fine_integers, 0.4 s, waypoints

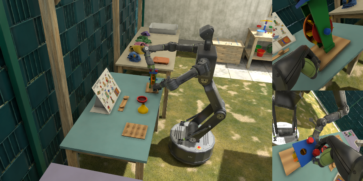R 537 -36 224, 0 1 -100, -65 76 0, 36, tips 15 21 124, 23 72 125, 6 72 125, -10 41 66, -21 39 59. L 452 37 28, 4 -32 -95, -97 23 -12, 0, tips 21 -44 80, 17 -50 125, 6 -44 75, -10 -40 66, -22 -38 60. Base. Camera 208 2113 1282, 19 -83 -52, -97 -23 2
53653,-3644,22388,-10909,29413,72,3562,1514,2144,12444,2342,7185,12531,636,7228,12532,-1002,4057,6569,-2142,3861,5929,45229,3705,2806,18091,-23311,4198,0,2121,-4385,8034,1681,-5003,12515,594,-4373,7459,-1018,-4013,6579,-2201,-3846,6017,0,0,0

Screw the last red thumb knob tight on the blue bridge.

53755,-3631,22333,-10898,29427,67,2508,1513,2644,12444,2342,6685,12531,636,6728,12532,-1004,4056,6579,-2086,3869,5876,45073,4066,1515,18179,-23233,3918,0,2065,-4433,8040,1395,-6292,12712,593,-4373,7449,-1029,-3996,6650,-2189,-3846,6012,4,-1,2
